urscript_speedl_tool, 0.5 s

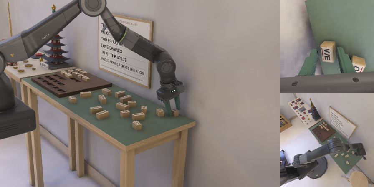R 163 559 1364, 24 95 20, -79 31 -53, 38. Base. Camera 1324, 1 34 94, 100 -3 0

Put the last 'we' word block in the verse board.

speedl(in_tool([0.001, -0.001, 0.003, 0.00, 0.00, 0.00]), a=5)
rq_move(232)
set_base([0.000, 0.000, 0.000])
